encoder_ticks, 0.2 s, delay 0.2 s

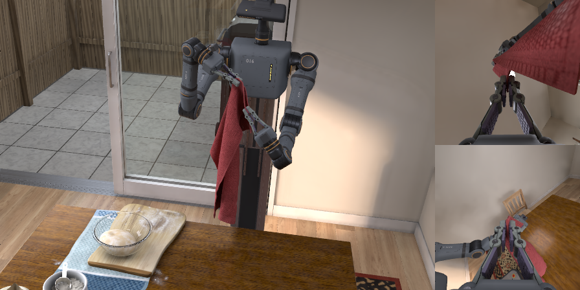R joints 49 12 117 75 -103 -166, 498 -62 747, 34 85 -41, 78 -50 -39, 4. L joints 35 -9 60 131 -96 -12, 541 -7 642, -22 -65 73, 20 -76 -62, 3. Torso joints 934. Camera 2259 110 1376, -88 -12 -46, -15 99 4
2611,2187,3381,2899,873,156,4,2448,1948,2727,3536,956,1917,3,934

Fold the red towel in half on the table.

2611,2187,3382,2900,873,155,0,2488,1993,2766,3483,960,1842,0,934
